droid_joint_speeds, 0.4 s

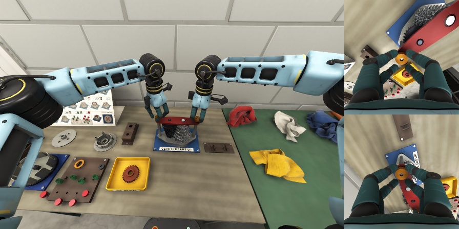R joints 120 32 -118 94 -65 79 77, 492 -133 189, 0 0 -100, -92 39 0, 15, tips 19 -16 131, 19 16 131, -19 15 131, -19 -15 131. L joints 104 19 -97 81 -77 90 -74, 506 48 191, 0 0 -100, -71 -71 0, 15, tips 19 16 131, 19 -15 131, -19 -15 131, -19 15 131. Torso joints 719. Base. Head -2 45. Camera 136 -3 562, 71 -3 -70, -4 -100 0

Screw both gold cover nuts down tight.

[-0.16, 0.04, 0.19, 0.00, -0.15, 0.11, -1.99, 0.86, 0.000, 0.000, 0.000, 0.000, 0.000, 0.000, 0.000, 0.000, 0.000, 0.000, 0.000, 0.000, 0.06, 0.00, -0.10, 0.02, 0.06, -0.08, 2.05, 0.87, 0.000, -0.003, 0.000, 0.000, 0.000, 0.000, 0.000, 0.000, 0.000, 0.000, 0.000, 0.000, -0.002, 0.000, 0.000, 0.000, 0.00, 0.00]
